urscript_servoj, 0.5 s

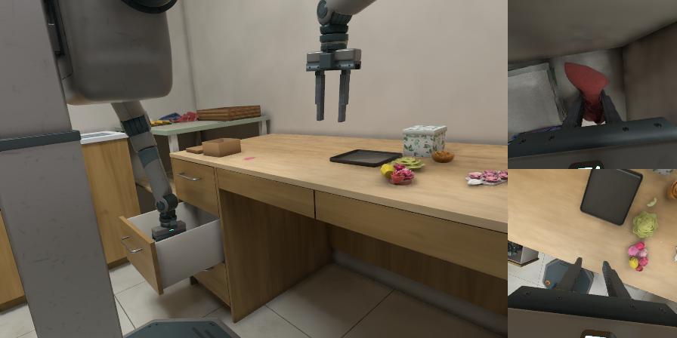R joints 97 44 -104 119 91 -75 64, 527 -181 893, 1 8 -100, 17 -98 -8, 50. L joints 37 44 -124 67 53 -19 -29, 281 449 322, -7 0 -100, -100 4 7, 34. Torso joints 666. Base. Camera -164 -670 962, 62 75 -23, 75 -65 -9
servoj([1.6944, 0.7630, -1.8190, 2.0686, 1.5865, -1.3007, 1.1232]) # right
rq_move(155) # right
servoj([0.6527, 0.7661, -2.1579, 1.1764, 0.9303, -0.3307, -0.5129]) # left
rq_move(187) # left
set_torso([0.666])
set_base([0.000, 0.000, 0.0000])

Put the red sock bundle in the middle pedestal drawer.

servoj([0.6490, 0.7574, -2.1609, 1.1612, 0.9394, -0.3250, -0.5180]) # left
rq_move(161) # left
set_base([0.000, 0.000, -0.0002])
